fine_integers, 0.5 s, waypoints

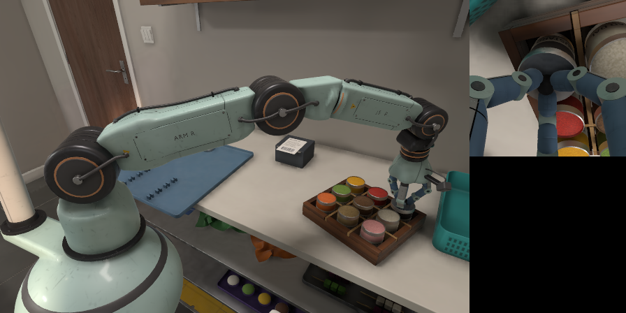R 434 -585 87, 12 -6 -99, -27 96 -9, 9, tips 0 -14 145, 9 6 143, -11 6 144. Base. Camera -316 -475 605, 77 41 -49, 44 -90 -6
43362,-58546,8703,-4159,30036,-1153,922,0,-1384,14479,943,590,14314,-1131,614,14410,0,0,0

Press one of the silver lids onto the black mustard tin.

43398,-58602,9779,-4149,30090,-1063,0,0,-498,14060,-17,-2,13781,-2,-38,13746,2,-7,0
